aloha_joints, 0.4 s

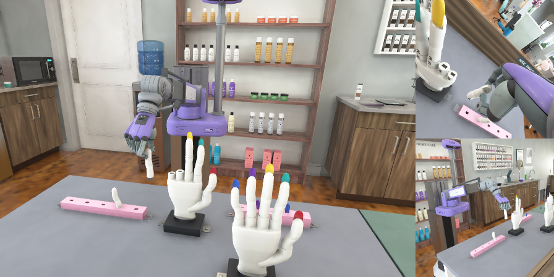R joints 8 101 154 -2 -66 4, 774 -96 1016, -3 1 -100, 98 -21 -3, 0, tips 18 33 104, 18 61 104, 7 32 71, -8 28 65, -17 31 57. Torso joints 600. Base. Camera 1468 64 1317, -95 3 -32, 2 100 3
[0.146, 1.761, 0.154, -0.036, -1.146, 0.075, 0.00, 0.018, 0.033, 0.104, 0.018, 0.061, 0.104, 0.007, 0.032, 0.071, -0.008, 0.028, 0.065, -0.017, 0.031, 0.057, 0.600, 0.000, 0.000, 0.000]

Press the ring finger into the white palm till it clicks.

[0.046, 1.853, 0.185, -0.090, -1.250, 0.184, 0.00, 0.018, 0.038, 0.101, 0.020, 0.054, 0.101, 0.007, 0.032, 0.070, -0.008, 0.029, 0.064, -0.016, 0.031, 0.058, 0.600, 0.000, 0.000, 0.000]
